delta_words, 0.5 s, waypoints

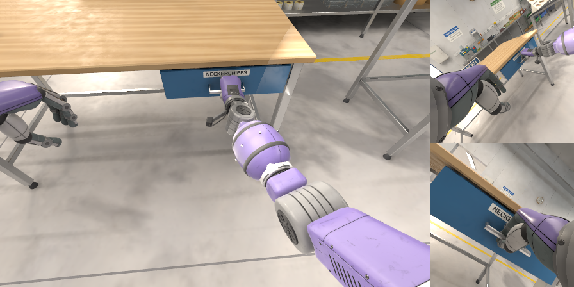R 32 456 593, -6 71 70, -7 -71 70, 0, tips 14 42 123, 21 48 124, 5 48 122, -12 43 119. L -282 278 247, 9 97 24, -34 26 -90, 26, tips 15 -27 124, 21 -68 125, 4 -68 125, -13 -68 122. Base. Head -5 52. Camera 1151, 0 79 62, 100 0 0

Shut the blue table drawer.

R down 1 away 1 tipaway 0t506535480i498481489m500495497r500500501 L away 1 tipaway 0 close 1t500500500i500500500m500500500r500500500 B500500500 E499500
